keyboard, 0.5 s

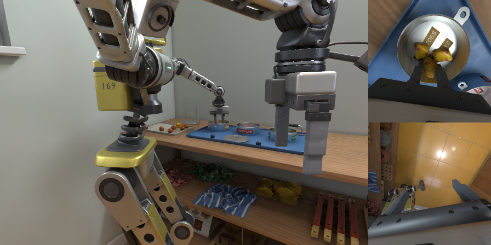R 171 120 327, 0 100 0, -10 0 -100, 110. L 203 295 1286, 0 100 0, 100 0 -5, 32. Base. Camera 332, -1 20 98, 100 4 0

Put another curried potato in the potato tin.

L> f10 x1
